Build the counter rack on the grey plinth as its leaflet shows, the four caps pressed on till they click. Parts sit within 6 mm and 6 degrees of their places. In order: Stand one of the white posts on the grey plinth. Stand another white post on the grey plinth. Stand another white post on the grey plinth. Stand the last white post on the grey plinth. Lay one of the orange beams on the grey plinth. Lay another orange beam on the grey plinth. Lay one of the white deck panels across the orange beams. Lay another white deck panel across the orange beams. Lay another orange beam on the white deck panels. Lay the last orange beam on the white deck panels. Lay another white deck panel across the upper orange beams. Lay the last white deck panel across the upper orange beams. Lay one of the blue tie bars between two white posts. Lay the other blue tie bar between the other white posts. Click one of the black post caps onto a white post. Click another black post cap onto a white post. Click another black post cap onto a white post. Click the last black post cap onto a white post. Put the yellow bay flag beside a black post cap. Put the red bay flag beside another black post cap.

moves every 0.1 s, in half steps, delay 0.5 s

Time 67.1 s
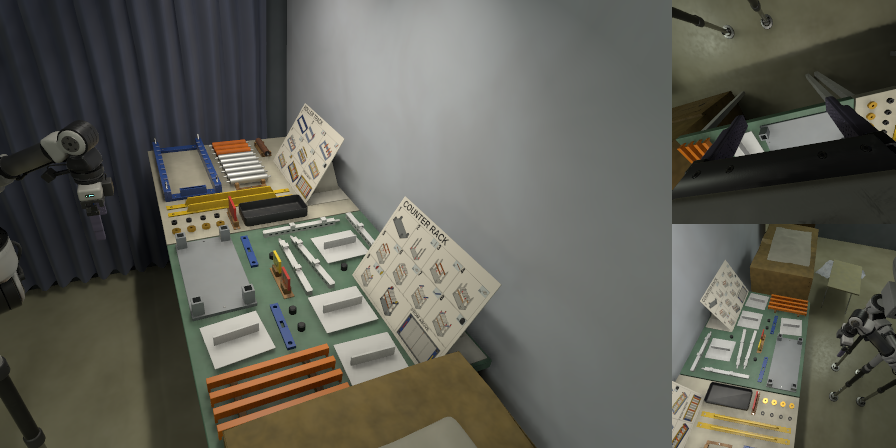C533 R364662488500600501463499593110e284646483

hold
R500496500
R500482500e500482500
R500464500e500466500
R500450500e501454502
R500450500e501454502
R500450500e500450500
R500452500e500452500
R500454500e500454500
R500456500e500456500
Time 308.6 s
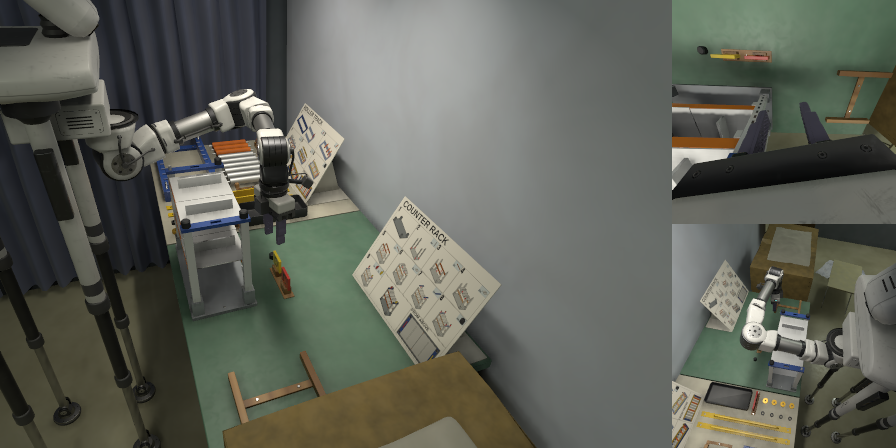C533 R473662482501600499562499422044e442610567

B500531501
B499535501
B499539501
B499542500
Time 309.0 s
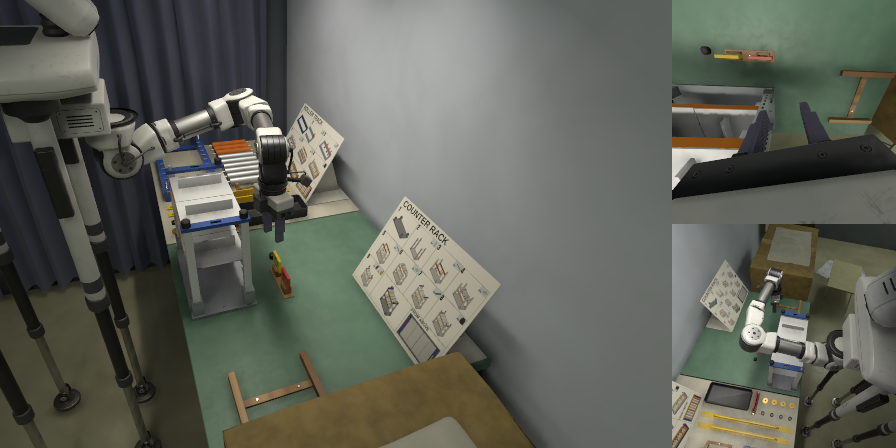C533 R472662485501600499563499422044e441609570

B500544500
B500545500
B500546501
B499546501
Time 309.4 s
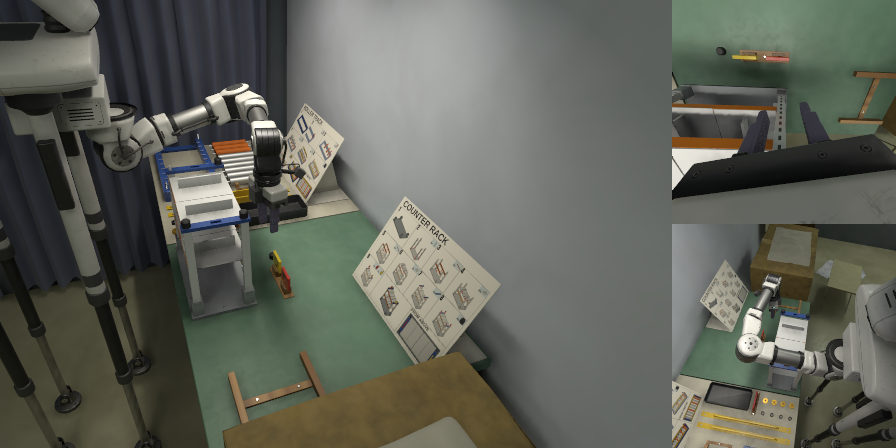C533 R467662498501600499563499422044e435610585

B499546501
B500545500
B500543500
B500540500
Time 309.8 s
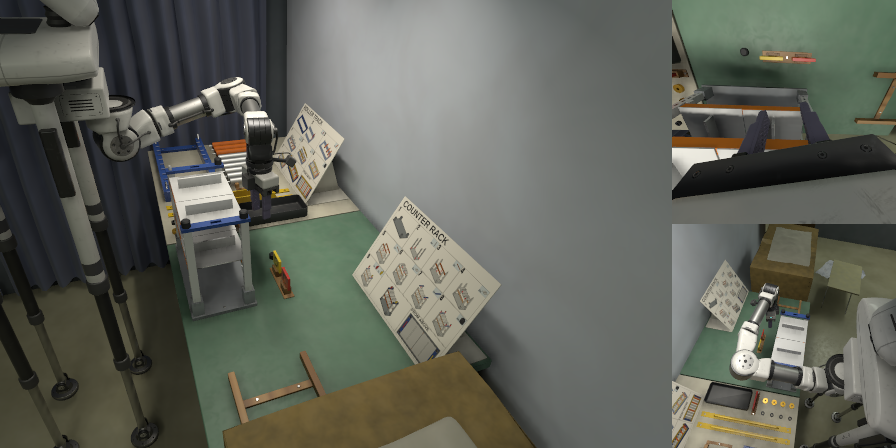C533 R461662512501600499563499422044e429610598

B499536501
B500533501
B500529500
B500524500
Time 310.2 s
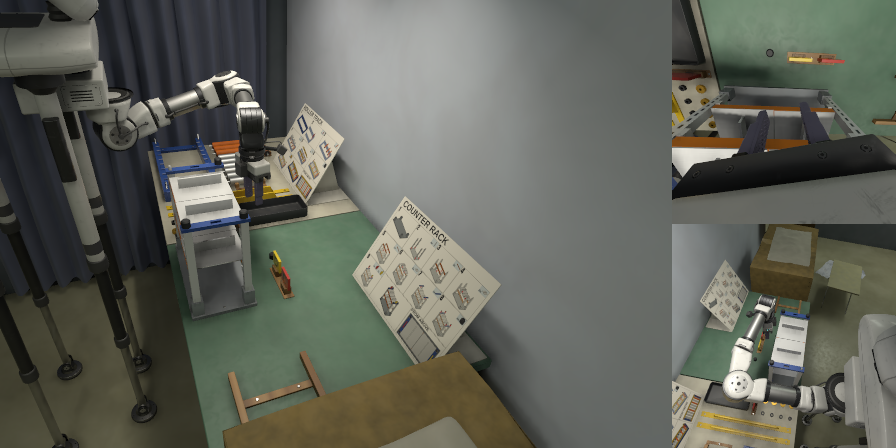C533 R453662530501600499563499422044e422610615

B499518500
B500513500
B500507500
hold
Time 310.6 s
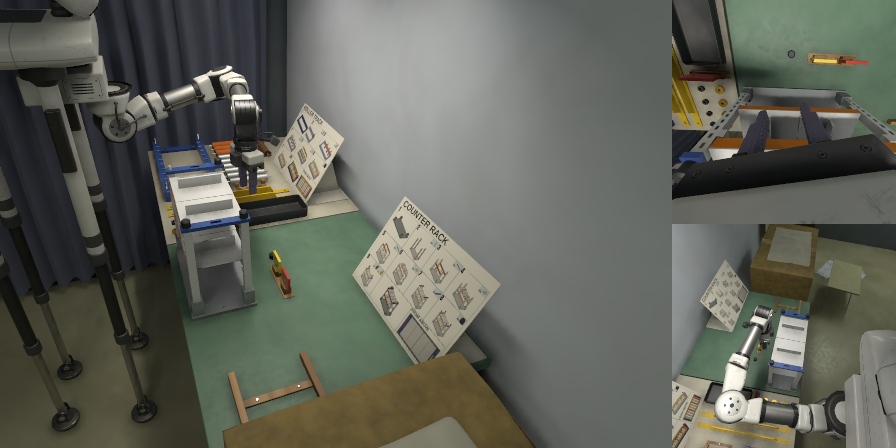C533 R447662545501600499563499422044e415610631

hold
hold
hold
hold
